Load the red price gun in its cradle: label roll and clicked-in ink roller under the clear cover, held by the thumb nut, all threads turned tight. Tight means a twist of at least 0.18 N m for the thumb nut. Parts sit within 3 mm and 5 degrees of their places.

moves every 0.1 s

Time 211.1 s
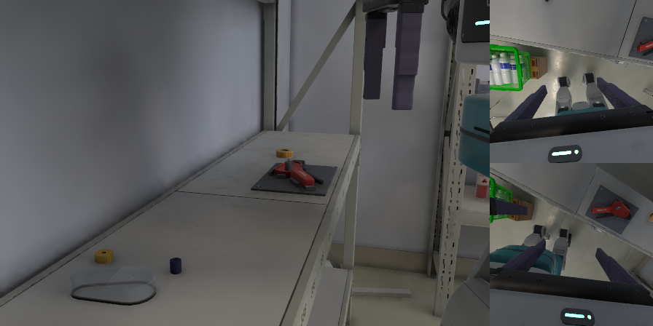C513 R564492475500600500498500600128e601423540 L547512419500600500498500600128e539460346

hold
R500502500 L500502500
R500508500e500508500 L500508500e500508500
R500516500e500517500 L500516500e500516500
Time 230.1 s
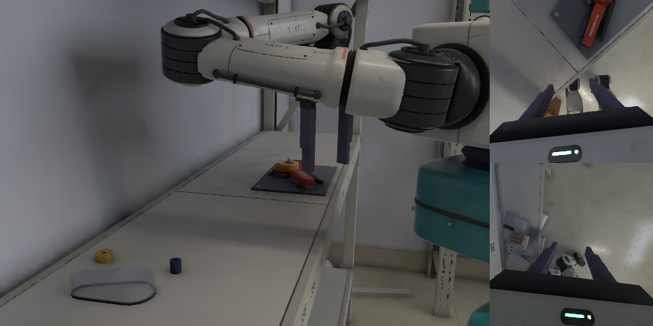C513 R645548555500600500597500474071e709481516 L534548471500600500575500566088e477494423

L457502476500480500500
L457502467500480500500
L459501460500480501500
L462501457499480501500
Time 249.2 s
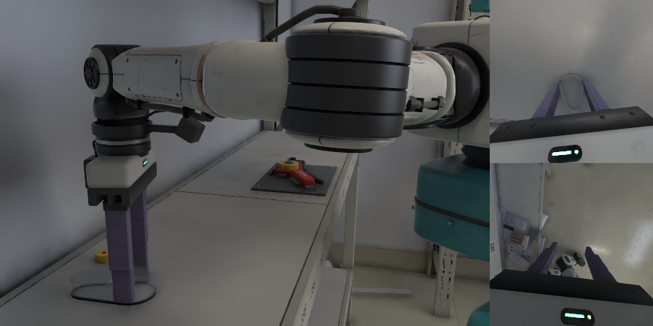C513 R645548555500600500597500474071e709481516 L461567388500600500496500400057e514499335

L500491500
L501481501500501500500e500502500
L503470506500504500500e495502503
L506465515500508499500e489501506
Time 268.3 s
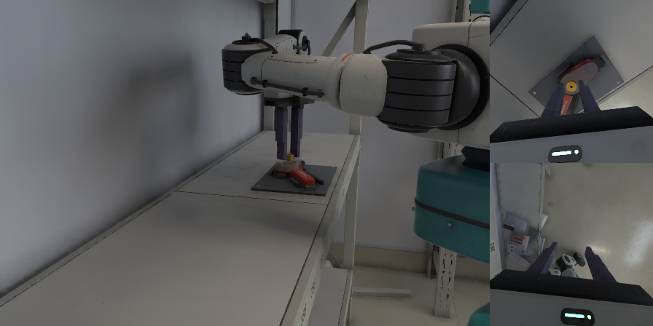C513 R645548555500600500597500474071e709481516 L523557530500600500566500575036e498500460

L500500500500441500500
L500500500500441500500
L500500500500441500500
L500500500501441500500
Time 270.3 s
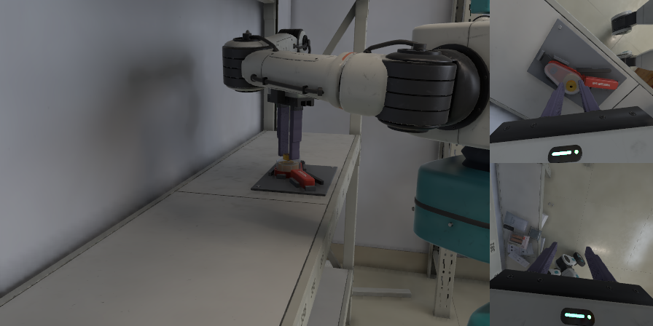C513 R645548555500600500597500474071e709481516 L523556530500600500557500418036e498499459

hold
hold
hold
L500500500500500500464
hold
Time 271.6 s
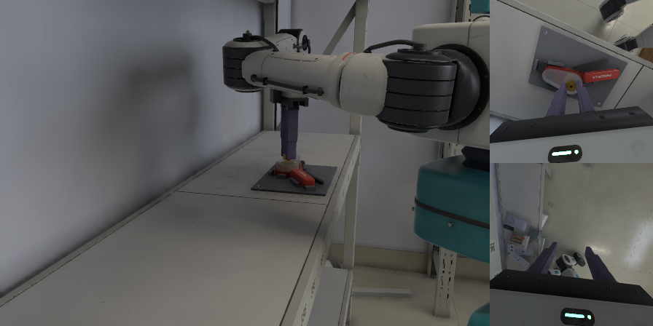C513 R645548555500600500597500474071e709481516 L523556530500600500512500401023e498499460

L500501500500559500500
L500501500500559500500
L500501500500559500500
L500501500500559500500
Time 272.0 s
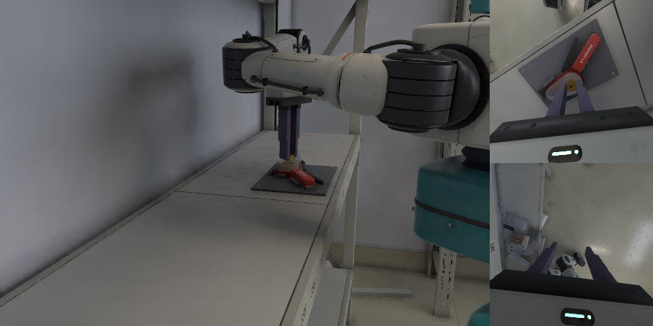C513 R645548555500600500597500474071e709481516 L523556530500600500430500429023e498499460

L500501500500560500500
L500501500500560500500
L500501500500559500500
L500501500500559500500
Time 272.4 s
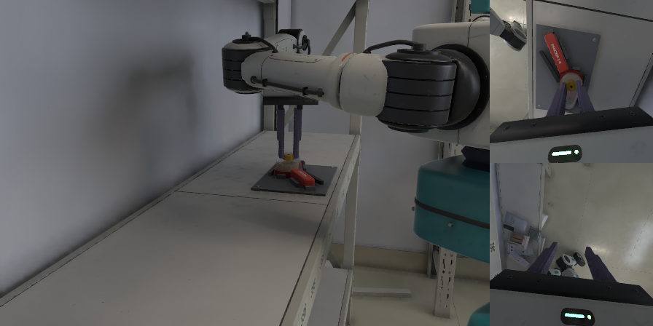C513 R645548555500600500597500474071e709481516 L523556530500600500401500511023e498500459

L500501500500559500500
L500501500500559501500
L500501500500559501500
L500501500499559500500
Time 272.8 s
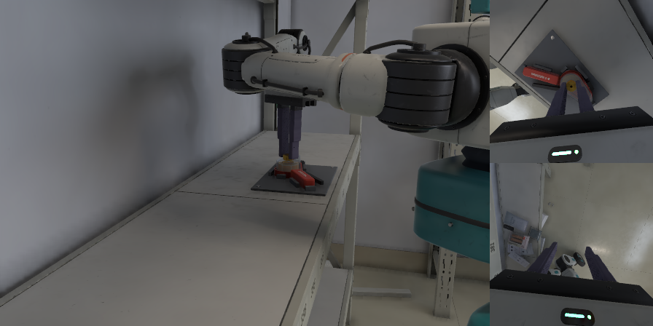C513 R645548555500600500597500474071e709481516 L523557530500600500446500584023e498500459

L500501500499559500500
L500501500500559500500
L500501500500559500500
L500501500500559500500
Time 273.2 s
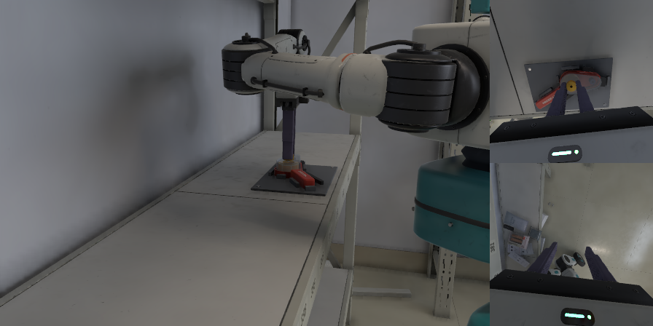C513 R645548555500600500597500474071e709481516 L523557530500600500532500595023e498500460

L500501500500559500500
L500501500500559501500
L500501500500559501500
L500501500499559500500
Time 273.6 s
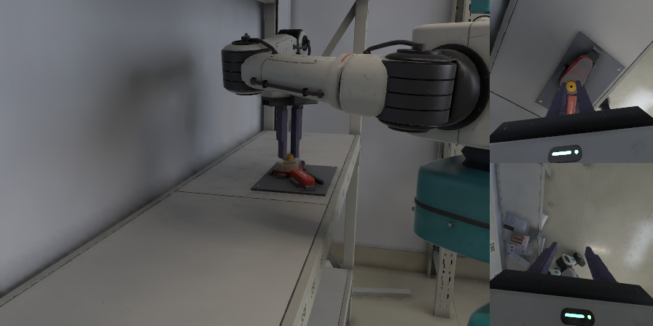C513 R645548555500600500597500474071e709481516 L523557530500600501594500534023e498500459

L500501500499546500500
L500501500500522501500
L500501500500506500500
hold
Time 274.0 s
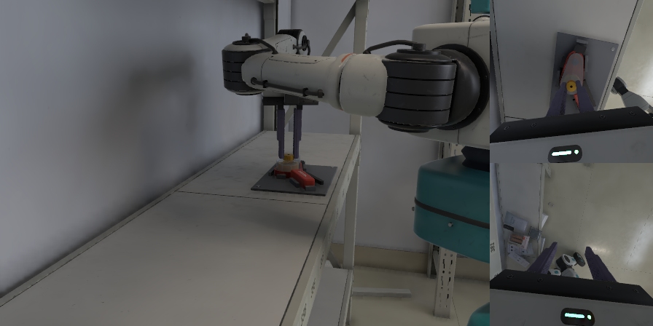C513 R645548555500600500597500474071e709481516 L523557530500600500600500503023e498500460

hold
L500501500500499500513
hold
hold
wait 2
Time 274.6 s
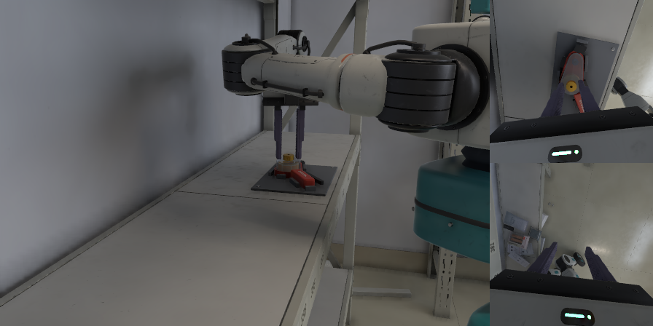C513 R645548555500600500597500474071e709481516 L523557530500600500600500504036e498500460

hold
L500499500500487500500
L500499500500463500500
L500500500500446500500
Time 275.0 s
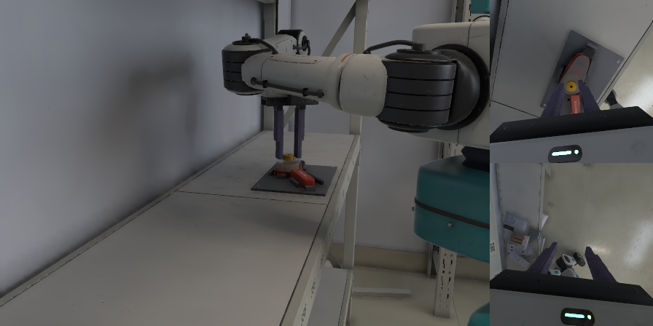C513 R645548555500600500597500474071e709481516 L523557530500600500592500540036e498500460

L500500500500442500500
L500500500500441500500
L500500500500441500500
L500500500500441500500
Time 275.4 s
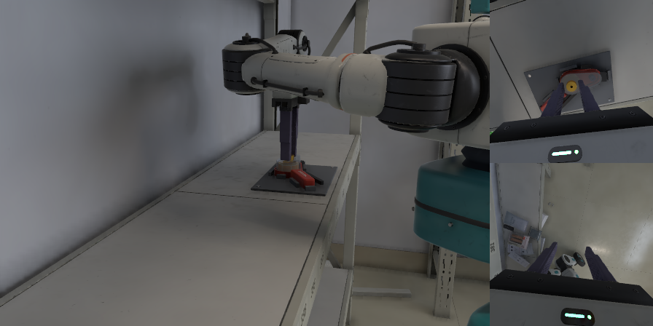C513 R645548555500600500597500474071e709481516 L523557530500600500527500596036e498500460

L500500500500441500500
L500500500500441500500
L500500500501441500500
L500500500501441500500
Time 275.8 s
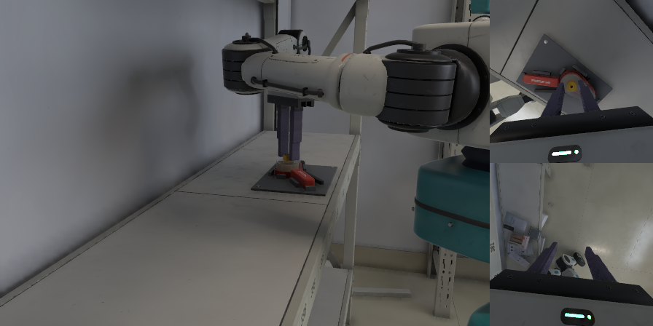C513 R645548555500600500597500474071e709481516 L523557530500600500441500581036e498500460

L500500500500441500500
L500500500500441500500
L500500500500441500500
L500500500500441500500
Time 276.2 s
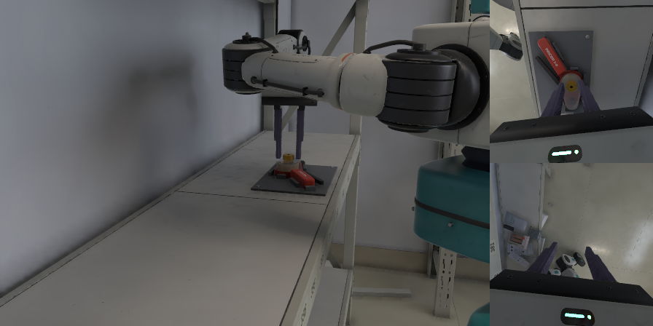C513 R645548555500600500597500474071e709481516 L523557530500600500400500504036e498500460

L500500500500441500500
L500500500501441500500
L500500500501441500500
L500500500500441500500
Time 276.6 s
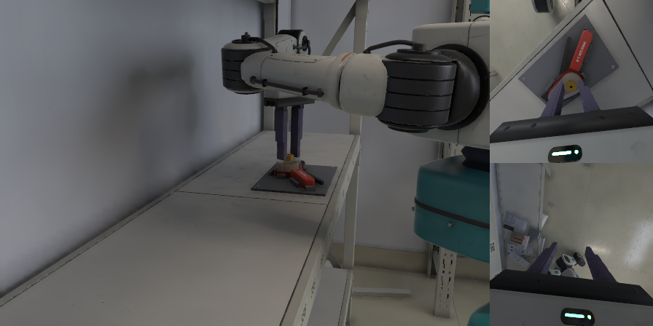C513 R645548555500600500597500474071e709481516 L523557530500600501434500425036e497500459

L500500500500441500500
L500500500500441500500
L500500500500441500500
L500500500500441500500
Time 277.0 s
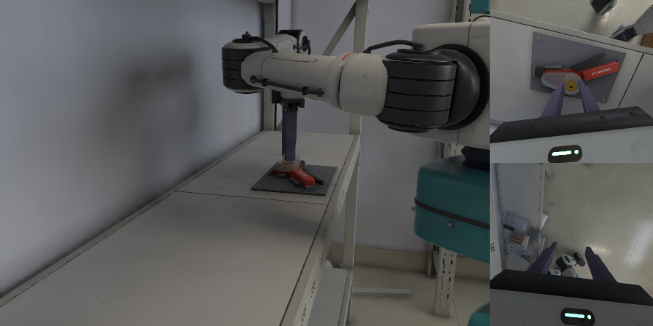C513 R645548555500600500597500474071e709481516 L523557530500600500518500402036e498500459

L500500500500441500500
L500500500500454500500
L500500500500478500500
hold
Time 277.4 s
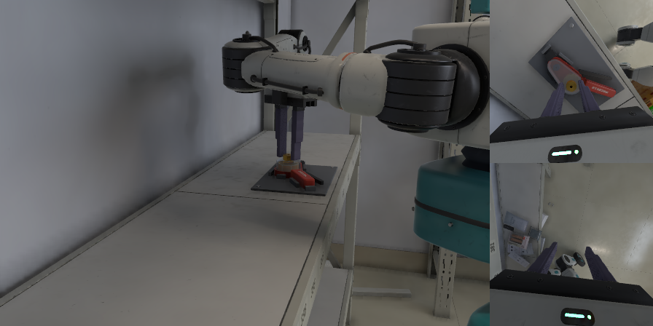C513 R645548555500600500597500474071e709481516 L523557530499600500565501424036e498499459

hold
L500500500500500500464
hold
hold
hold
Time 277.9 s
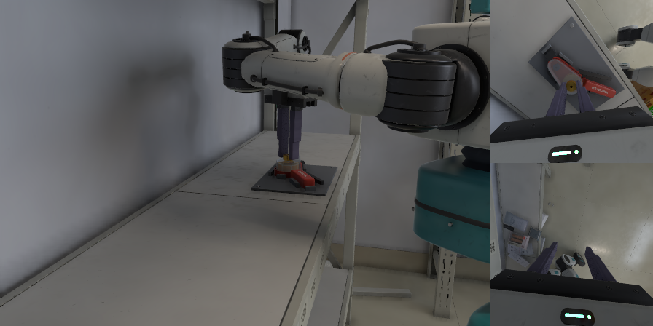C513 R645548555500600500597500474071e709481516 L523557530499600500565501424024e498499459

L500500500500505500500
L500500500500525500500
L500500500500547500500
L500500500499557500500
